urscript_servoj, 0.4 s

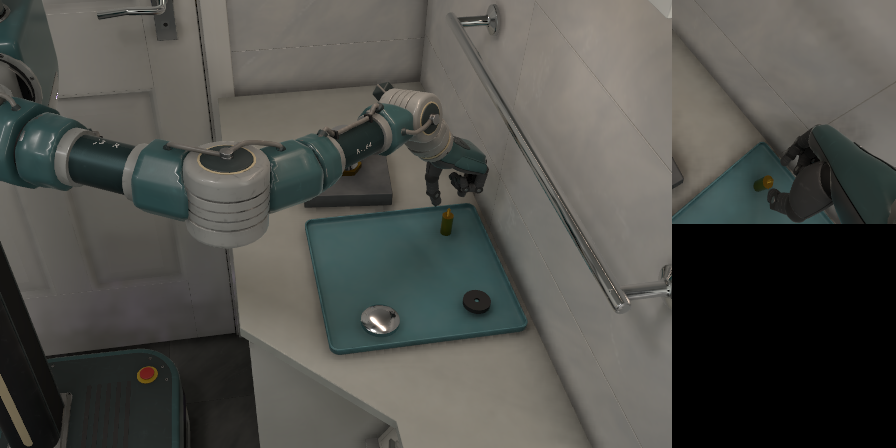R joints 90 32 -98 72 76 -48 29, 714 -96 88, 0 1 -100, 95 31 0, 20, tips 15 23 124, 15 71 125, 6 43 74, -10 40 66, -21 39 60. Torso joints 629. Base. Camera 378 -1001 879, 12 73 -67, 99 -15 1
servoj([1.5729, 0.5592, -1.7145, 1.2508, 1.3310, -0.8394, 0.4977])
rq_move(203)
set_thumb([0.015, 0.023, 0.124])
set_index([0.015, 0.071, 0.125])
set_middle([0.006, 0.043, 0.074])
set_ring([-0.010, 0.040, 0.066])
set_little([-0.021, 0.039, 0.060])
set_torso([0.629])
set_base([0.000, 0.000, 0.0000])

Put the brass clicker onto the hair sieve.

servoj([1.5702, 0.5552, -1.7175, 1.2406, 1.3189, -0.8400, 0.5079])
set_middle([0.006, 0.044, 0.074])
set_base([0.000, 0.000, 0.0001])
